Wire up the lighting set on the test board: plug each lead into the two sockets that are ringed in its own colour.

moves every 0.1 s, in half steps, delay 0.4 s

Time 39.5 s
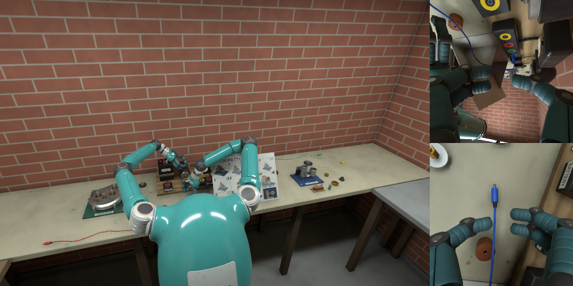C526 R456726520461592501443475578023t500480630i512519631m488519631e543638525 L453696558579562496507497600026t500522629i512479631m488479630e380662490

R495524497498500502500
R498512500
R500504500
hold
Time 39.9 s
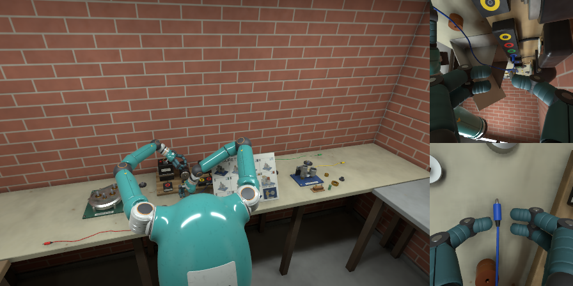C526 R451734517460591500444475579023t500480630i512519631m488519631e537643527 L453696558579562496507497600026t500522629i512479631m488479630e380662490

hold
R502500500t500506500i500495500m500495500
R504502501
R504504501i500495500m500495500
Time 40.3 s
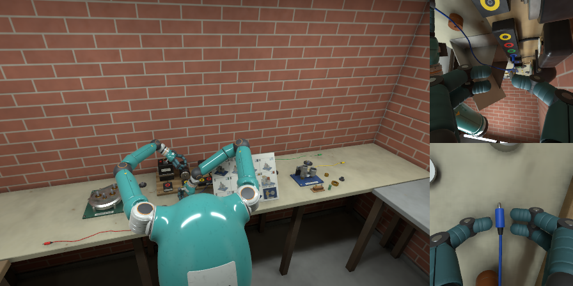C526 R450736517459591500445475579023t500480630i512519631m488519631e536644528 L453696558579562496507497600026t500522629i512479631m488479630e380662490

R502504500t500503500i500495500m500495500
R500504500t500502500i500495500m500495500
Rt500503500i500496500m500496500
Rt500499500i500499500m500499500
Rt500501499i500498499m500499499
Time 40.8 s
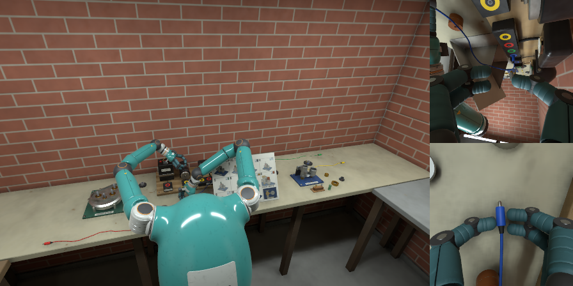C526 R451737517459591500445475579011t500485630i512514631m488514631e537644528 L453696558579562496507497600026t500522629i512479631m488479630e380662490

Rt500502498i500498498m500498498
hold
Rt500503498i500497498m500497499
R500498500t500503499i500497499
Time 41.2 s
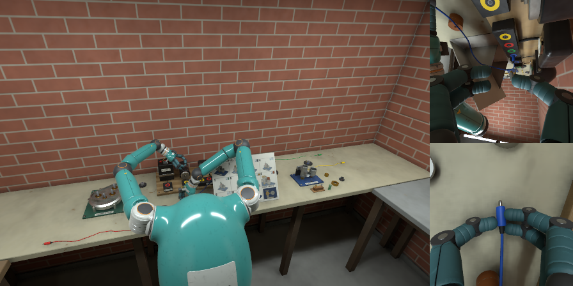C526 R451737517459591500445475580008t500486630i512511631m488511631e537645528 L453696558579562496507497600026t500522629i512479631m488479630e380662490

R500492500e498490498
R500484500m500498499e502484492
R500480500
R500478500
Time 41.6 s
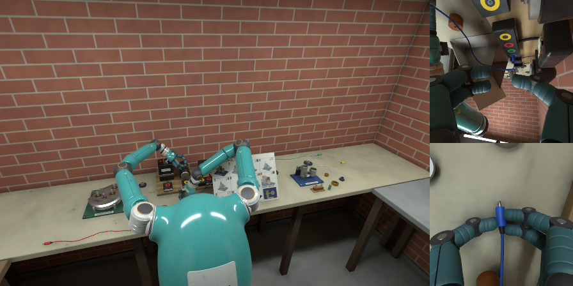C526 R451737517459591500445476580007t500487629i512511630m488510630e537645528 L453696558579562496507497600026t500522629i512479631m488479630e380662490

R500470500
R500472500
R500482500
hold
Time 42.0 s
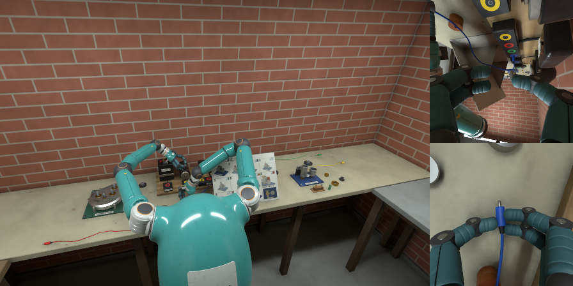C526 R451733517459591500445475579007t500487629i512511631m488510630e537642527 L453696558579562496507497600026t500522629i512479631m488479630e380662490

hold
hold
R500474502500492502500t500505497i500495497m500496498
R499446504497484503500t500507496i500493496m500494497
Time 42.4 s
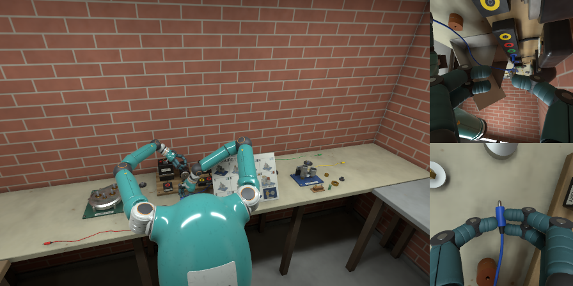C526 R451729517459591500445475580007t500487629i512511631m488510630e539640526 L453696558579562496507497600026t500522629i512479631m488479630e380662490

R502420509495478505500i500492496
R505408513493474505500t500508496e542498495
R506402520493472505500e536496494
R507404524493470505500
R511408531491470504500
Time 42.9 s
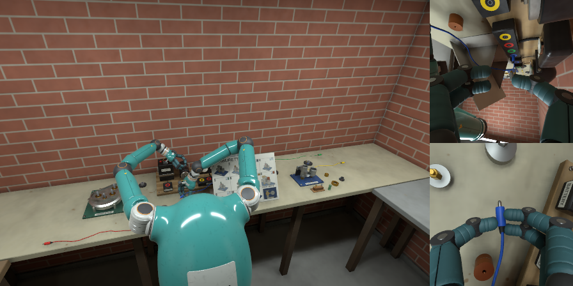C526 R451722518458590495439475575006t500487629i512511631m488509630e545639526 L453696558579562496507497600026t500522629i512479631m488479630e380662490

R513408540492472506500t500507496
R517416549492472506500i500493496e500504502
R520422558493470505500i500493497e485500503
R522428565493470505500m500495498
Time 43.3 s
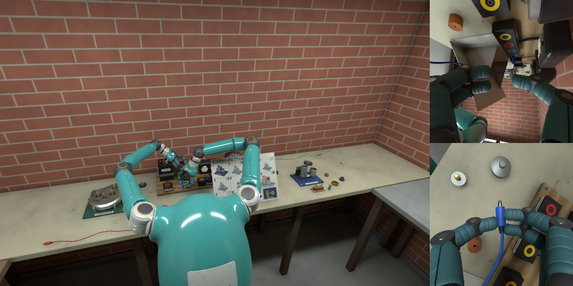C526 R453701522457589482425477562006t500487629i512511631m488509630e551640525 L453697558579562496507497600026t500522629i512479631m488479630e380662490

R526442574493472505500t500506497
R530462583495472505500
R530482585495472505500i500494497
R521506562495478505500m500496498
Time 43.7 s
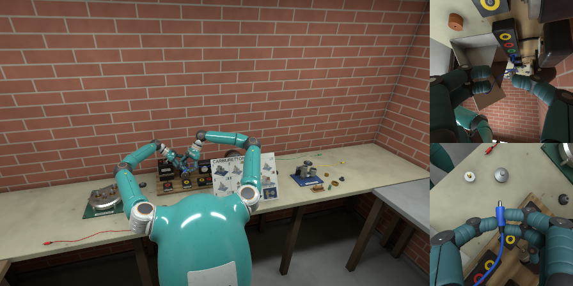C526 R457682533459585468415477546006t500487629i512511631m488509630e549641526 L453696558579562497507497600026t500522629i512479631m488479630e380661490

R510526535497484503500t500505497
R505522515
Ri500495497
hold
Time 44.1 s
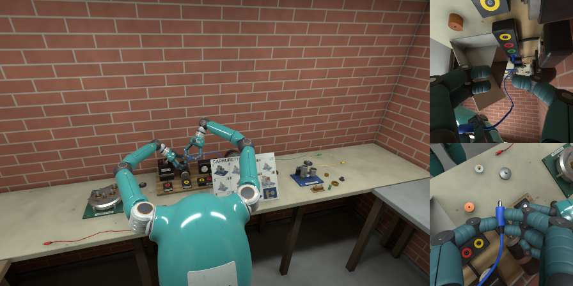C526 R464675549464582455408475529006t500487630i512511631m488509631e538646528 L453696558579562496507497600026t500522629i512479631m488479630e380661490

Rm500497498
hold
L500496500
Rm500496498 L498476498
